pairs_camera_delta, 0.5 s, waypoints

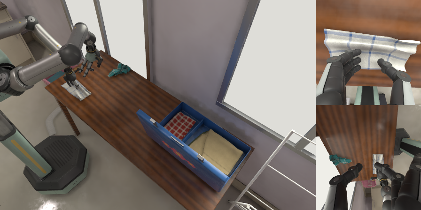R -410 -250 1552, -6 57 82, -70 57 -44, 28, tips 0 -24 145, 23 102 129, 0 22 146, -23 102 129. L -661 -155 1872, 0 60 80, 74 54 -40, 40, tips 0 32 145, 23 -25 147, 0 -25 147, -23 -26 147. Base. Camera 1452, 0 -60 -80

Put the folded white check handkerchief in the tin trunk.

R: position x=+0 y=+0 z=+0 grip=+1 thumb thumb_x=+0 thumb_y=+0 thumb_z=+0 index index_x=+0 index_y=+1 index_z=+0 middle middle_x=+0 middle_y=+1 middle_z=+0 ring ring_x=+0 ring_y=+1 ring_z=+0 | L: position x=+1 y=+18 z=+20 rotation rx=+1.0 ry=-0.3 rz=+0.5 grip=-4 thumb thumb_x=+0 thumb_y=-5 thumb_z=+0 index index_x=+0 index_y=-1 index_z=+0 middle middle_x=+0 middle_y=-1 middle_z=+0 ring ring_x=+0 ring_y=-1 ring_z=+0
